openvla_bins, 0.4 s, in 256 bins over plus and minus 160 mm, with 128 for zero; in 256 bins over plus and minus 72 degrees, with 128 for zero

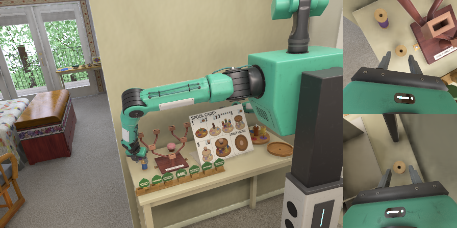R 348 125 1716, -49 83 26, -14 -37 92, 50. L -172 276 1429, 22 66 72, 95 4 -32, 51. Base. Camera 849, -9 -92 -38

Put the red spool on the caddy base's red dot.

120 141 132 128 128 128 117 128 128 128 128 128 128 117 128 128 128
